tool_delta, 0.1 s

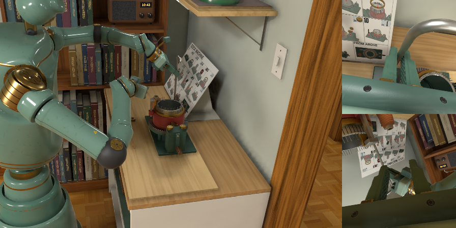R -90 620 1352, 25 37 89, -93 -17 33, 34. L 60 619 1529, 76 64 11, 15 0 -99, 8. Base. Camera 882, 3 48 88, 100 -6 0

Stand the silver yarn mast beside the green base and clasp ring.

R504500506516502453500 L496499505501500498493 B500500500
